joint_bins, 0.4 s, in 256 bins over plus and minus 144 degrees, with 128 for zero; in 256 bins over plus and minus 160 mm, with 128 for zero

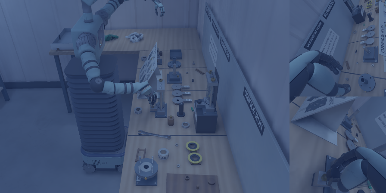R joints 22 60 -34 89 105 -59 -35, 443 -321 69, 3 -1 -100, 51 86 0, 19, tips 13 22 104, 20 54 105, 5 54 105. L joints 78 92 -60 86 142 -83 -2, 487 392 442, -1 0 -100, -76 64 0, 33, tips 13 -17 104, 20 -62 105, 5 -62 105. Torso joints 359. Base. Camera 518 -1824 1148, -7 82 -56, 100 5 -4

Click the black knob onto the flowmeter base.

128 126 128 126 127 129 126 12 128 128 128 128 128 128 128 128 128 128 128 128 128 128 128 128 105 128 128 128 128 128 128 128 128 128 128 128 128 128
